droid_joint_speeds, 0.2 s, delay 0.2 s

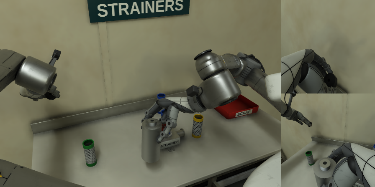R joints 92 35 -47 127 -117 90 -59, 422 116 160, 0 62 -79, 100 0 0, 51, tips 13 16 134, 26 83 135, 6 83 135, -11 47 60. L joints 125 84 -117 92 -93 42 -83, 719 346 218, 47 -48 -74, -72 -70 0, 32, tips 14 -26 134, 26 -74 135, 7 -74 136, -11 -47 60. Torso joints 503. Base. Camera -29 402 574, 77 -42 -47, -49 -87 -2

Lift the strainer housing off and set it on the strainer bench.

[-0.17, -0.03, -0.17, 0.10, -0.24, -0.08, 0.04, 0.66, 0.000, 0.000, 0.000, 0.000, 0.000, 0.000, 0.000, 0.000, 0.000, 0.000, 0.000, 0.000, 0.00, 0.00, 0.00, 0.00, 0.00, 0.00, 0.00, 0.84, 0.000, 0.000, 0.000, 0.000, 0.000, 0.000, 0.000, 0.000, 0.000, 0.000, 0.000, 0.000, 0.000, 0.000, 0.000, 0.00]
